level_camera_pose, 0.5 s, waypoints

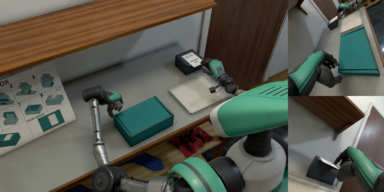R 310 1029 1271, -46 49 74, -16 -87 47, 8, tips 15 30 124, 15 63 126, 6 44 74, -10 40 66, -21 39 59. L -133 981 896, 0 100 1, -49 1 -87, 31, tips 15 -24 124, 21 -70 126, 4 -70 125, -13 -71 122, -27 -72 109. Base. Camera 1110, 0 70 71, 100 1 0
R578757568454549574484413547008t500500500i500500500m500500500r500500500l500500500 L467745474500600501451501413031t500500500i500500500m500500500r500500500l500500500 B500500500

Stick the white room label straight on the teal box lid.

R574757573454548575485413546000t500505500i501493500m500500499
